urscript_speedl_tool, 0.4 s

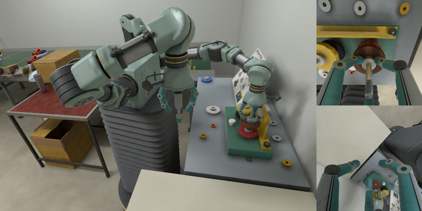R 30 333 475, 0 100 0, 6 0 100, 52, tips 0 -34 146, 30 17 146, -29 17 146. L 382 582 728, 0 100 0, 29 0 -96, 29, tips 0 22 146, 20 -12 146, -19 -11 146. Base. Camera 736, -5 54 84, 100 10 0

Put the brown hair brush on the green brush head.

speedl(in_tool([0.001, 0.000, 0.000, 0.00, 0.00, 0.00]), a=5) # right
rq_move(163) # right
set_thumb([0.000, 0.000, 0.000]) # right
set_index([0.000, 0.000, 0.000]) # right
set_middle([0.000, 0.000, 0.000]) # right
speedl(in_tool([-0.002, -0.001, 0.009, 0.00, 0.00, 0.00]), a=5) # left
rq_move(186) # left
set_thumb([0.000, 0.019, 0.003]) # left
set_index([0.019, -0.010, 0.003]) # left
set_middle([-0.019, -0.011, 0.003]) # left
set_base([0.000, 0.000, 0.000])
